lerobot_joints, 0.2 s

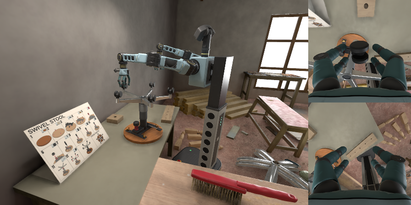R joints 104 2 -81 54 -84 105 -24, 535 4 470, 0 0 -100, -22 -98 0, 58, tips 19 -37 131, 19 37 131, -19 37 131, -19 -36 131. L joints 119 64 -122 69 -76 91 -67, 504 492 380, -3 -1 -100, 36 -93 -1, 58, tips 19 36 131, 19 -37 131, -19 -37 131, -19 37 131. Torso joints 732. Base. Camera -490 1272 670, 61 -72 -34, -75 -66 2
{"right_j1.pos": 103.6, "right_j2.pos": 2.1, "right_j3.pos": -81.1, "right_j4.pos": 54.1, "right_j5.pos": -84.2, "right_j6.pos": 105.1, "right_j7.pos": -23.6, "right_grip.pos": 52, "right_thumb_x.pos": 18.8, "right_thumb_y.pos": -36.7, "right_thumb_z.pos": 130.7, "right_index_x.pos": 18.6, "right_index_y.pos": 37.1, "right_index_z.pos": 131.0, "right_middle_x.pos": -18.6, "right_middle_y.pos": 36.7, "right_middle_z.pos": 130.7, "right_ring_x.pos": -18.6, "right_ring_y.pos": -36.4, "right_ring_z.pos": 131.0, "left_j1.pos": 119.2, "left_j2.pos": 63.7, "left_j3.pos": -121.6, "left_j4.pos": 68.7, "left_j5.pos": -76.3, "left_j6.pos": 91.4, "left_j7.pos": -67.2, "left_grip.pos": 52, "left_thumb_x.pos": 18.7, "left_thumb_y.pos": 36.4, "left_thumb_z.pos": 131.1, "left_index_x.pos": 18.6, "left_index_y.pos": -37.4, "left_index_z.pos": 130.7, "left_middle_x.pos": -18.6, "left_middle_y.pos": -36.7, "left_middle_z.pos": 130.8, "left_ring_x.pos": -18.6, "left_ring_y.pos": 36.8, "left_ring_z.pos": 130.7, "t1.pos": 731.6, "forward.pos": 0.0, "left.pos": 0.0, "turn_left.pos": 0.0}

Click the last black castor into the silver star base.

{"right_j1.pos": 103.6, "right_j2.pos": 2.2, "right_j3.pos": -81.1, "right_j4.pos": 54.2, "right_j5.pos": -84.2, "right_j6.pos": 105.1, "right_j7.pos": -23.6, "right_grip.pos": 51, "right_thumb_x.pos": 18.8, "right_thumb_y.pos": -36.6, "right_thumb_z.pos": 130.8, "right_index_x.pos": 18.6, "right_index_y.pos": 36.7, "right_index_z.pos": 130.9, "right_middle_x.pos": -18.6, "right_middle_y.pos": 37.6, "right_middle_z.pos": 130.7, "right_ring_x.pos": -18.6, "right_ring_y.pos": -36.8, "right_ring_z.pos": 131.0, "left_j1.pos": 122.1, "left_j2.pos": 63.4, "left_j3.pos": -120.4, "left_j4.pos": 68.2, "left_j5.pos": -76.5, "left_j6.pos": 95.6, "left_j7.pos": -67.1, "left_grip.pos": 51, "left_thumb_x.pos": 18.6, "left_thumb_y.pos": 36.3, "left_thumb_z.pos": 131.1, "left_index_x.pos": 18.6, "left_index_y.pos": -37.0, "left_index_z.pos": 130.7, "left_middle_x.pos": -18.6, "left_middle_y.pos": -37.3, "left_middle_z.pos": 130.7, "left_ring_x.pos": -18.6, "left_ring_y.pos": 37.1, "left_ring_z.pos": 130.7, "t1.pos": 731.6, "forward.pos": 0.1, "left.pos": 0.0, "turn_left.pos": 0.0}
